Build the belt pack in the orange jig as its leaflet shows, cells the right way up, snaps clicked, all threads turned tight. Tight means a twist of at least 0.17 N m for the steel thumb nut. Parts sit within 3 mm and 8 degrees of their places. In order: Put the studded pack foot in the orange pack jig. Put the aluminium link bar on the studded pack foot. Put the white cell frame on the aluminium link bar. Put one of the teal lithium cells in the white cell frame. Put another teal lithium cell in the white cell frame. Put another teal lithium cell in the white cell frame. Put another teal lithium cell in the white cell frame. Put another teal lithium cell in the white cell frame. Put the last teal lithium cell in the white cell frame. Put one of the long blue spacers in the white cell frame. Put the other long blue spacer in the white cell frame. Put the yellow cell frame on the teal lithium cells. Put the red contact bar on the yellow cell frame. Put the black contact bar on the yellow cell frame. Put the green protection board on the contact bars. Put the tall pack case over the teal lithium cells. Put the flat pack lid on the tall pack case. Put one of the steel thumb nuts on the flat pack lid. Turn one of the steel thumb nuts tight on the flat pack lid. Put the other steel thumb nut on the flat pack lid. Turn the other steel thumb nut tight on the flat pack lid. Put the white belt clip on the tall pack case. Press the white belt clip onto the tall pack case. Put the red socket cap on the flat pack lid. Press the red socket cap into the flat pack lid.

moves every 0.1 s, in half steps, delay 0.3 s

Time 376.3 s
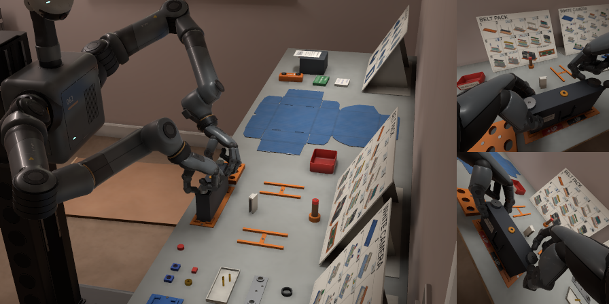C529 R477718590499600499597501525019t517522607i526570609m506544575r487540567e391672519 L488723627486586452404500527034t517481624i526430624m506430624r486457556e453634729

R503498503502416501500
R503500503502414501500
R502500504500410500500
R499500504500402500500
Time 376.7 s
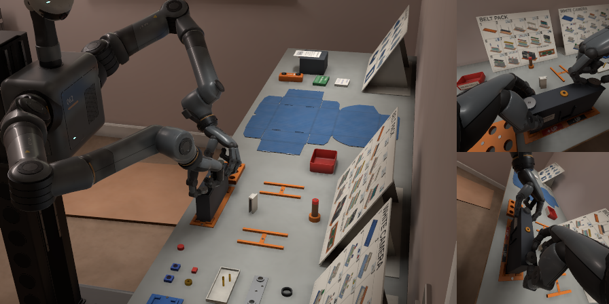C529 R478718590499600499564501577019t517522607i526570609m506544575r487540567e391667518 L488723627486586452404500527034t517481624i526430624m506431624r486457556e454634729

R499500504500396500500
R499502504500390503500e585508557 Lt502468490i499515496
R497500503499388502500
R497500503499412502500
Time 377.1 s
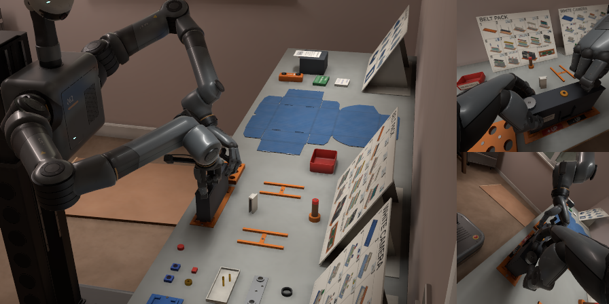C529 R478718591500600500500500600019t517522607i526570609m506544575r487540567e402670523 L488723627486586452404500527034t517481624i526430624m506430624r486457556e453634729

R499500502499456502500
hold
hold
hold
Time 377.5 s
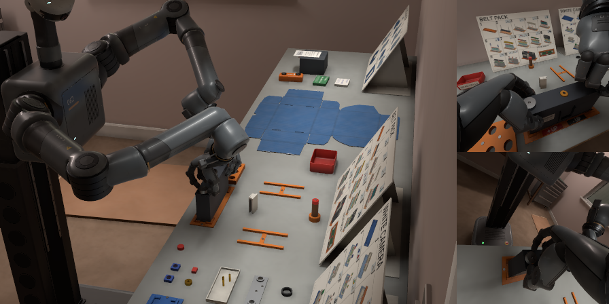C529 R478718592499600501436499577019t517522607i526570609m506544575r487540567e418672535 L488723627486586452404500527034t517481623i526430624m506430624r486457556e453635729

hold
R500502500t500502500i500498500
Rt500505500i500495500
R500504497
Ri500495500
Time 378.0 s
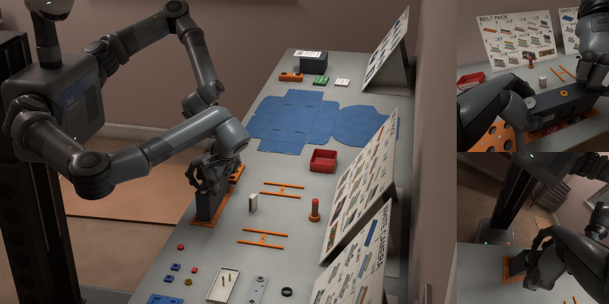C529 R478718592499600500435499576019t517522607i526570609m506544575r487540567e419672536 L488723627486586452404500527034t516481623i526430624m506430624r486457556e453635729

Rt500502500i500495500
Ri500500501
Rt500502500i500501500
R501500498500508500500t500499500i500498499
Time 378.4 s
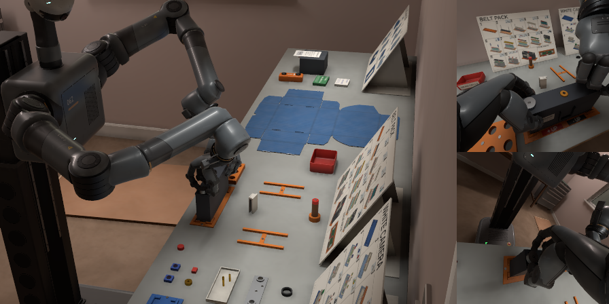C529 R477718591499600500435499576011t517527607i526564609m506544575r487540567e419672536 L488723627486586452404500527034t516481623i526430624m506430624r486457556e453635729

R503500500500546500500t500502499i499494498m500500498r500500498
R504500498498588499500t500503498i499493497m500500497r500500497
R502500494500608497500e421488438
R504500493501610498500t501505498i500494497m500500497r500500497
R504498493501604498500i499493497m500500497r500500497
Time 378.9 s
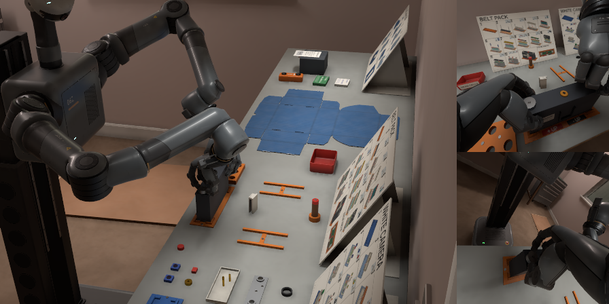C529 R478719592499600499446500584010t517527607i525564609m506544575r487540566e416672534 L488723627486586452404500527034t516481623i526430624m506430624r486457556e453635729

R502498494501598498500m500500497
R501498496501592498500m500500497r500500497
R501498496501586498500m500500497
R501500496501582498500m500500497r500501497
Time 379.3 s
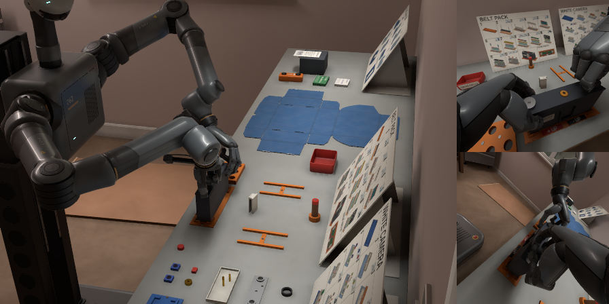C529 R478719591499600499521501598009t517528607i525564609m506544570r487540562e400669522 L488723627486586452404500527034t516481623i526430624m506430624r486457556e453635729

R500500497501584498500m500500497
R500500497501586498500
R500500497501590498500m500501498r500501499
R500500497500596500500e534530515
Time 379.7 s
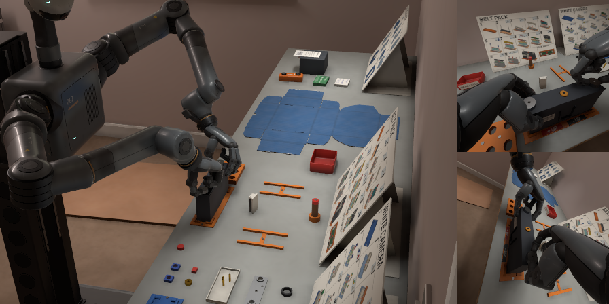C529 R478719590499600499576501565009t518528607i525563609m506544567r487541559e390666518 L488723627486586452404500527034t516481623i526430624m506430624r486457556e453635729

R498500499500604500500
R498500499500610500500
R500500500500604500500t501504499i500495498r500501499
R500498500498566499500t501501499i500498499r500500499
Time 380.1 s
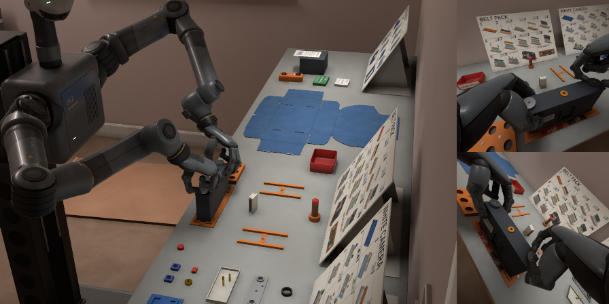C529 R477719589499600500600501505009t517528607i525563609m506545564r487542557e392671519 L488723627486586452404500527034t516481623i526430624m506430624r486457556e453635729

R503500500497526500500t501500500i500501500r500499500
R501500498t500499500i500502500r500499501
Rt500498500i500502500r500500501
R503500500t500497500i500503500
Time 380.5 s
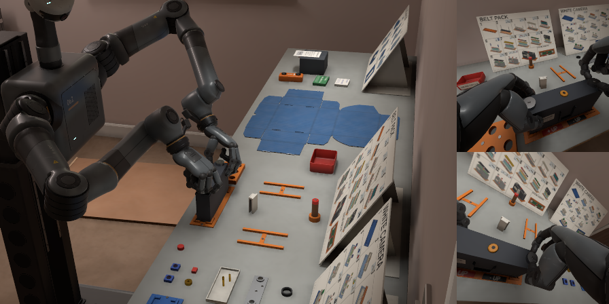C529 R476718589500600500581500442010t517528607i525563609m506545564r486543557e406680528 L488723627486586452404500527034t516481623i526430624m506430624r486457556e453635729

Rt501495500i501505500m500500502r500500501
Rt501495500m500499505r500499505
Rm500498507r500498506
Rt499500500m500499507r500499506
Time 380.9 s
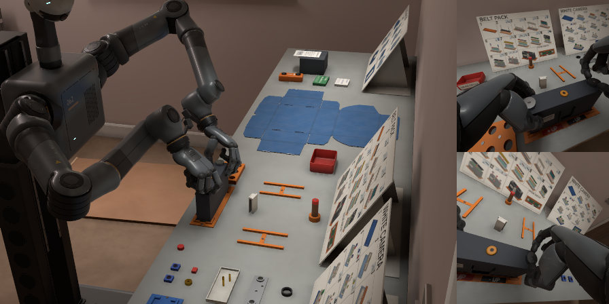C529 R476718589500600500580500439013t517525608i526565609m506545564r487542557e407680528 L488723627486586452404500527034t516481623i526430624m506430624r486457556e453635729

Rt500501500m500500506r500500504
R500500500r500500503
R500498500500492500500t500501500
R503498500500454500500
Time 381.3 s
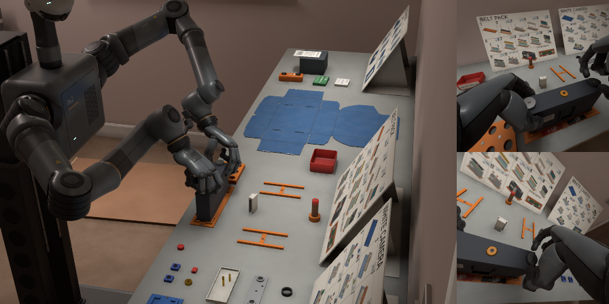C529 R477718589499600500580500440019t517521608i526570609m506543571r487540563e407680529 L488723627486586452404500527034t516481623i526430624m506430624r486457556e453635729

R504500498502414501500e433460453
R503500497500394500500
R503500500500392500500
R504500501501398498500
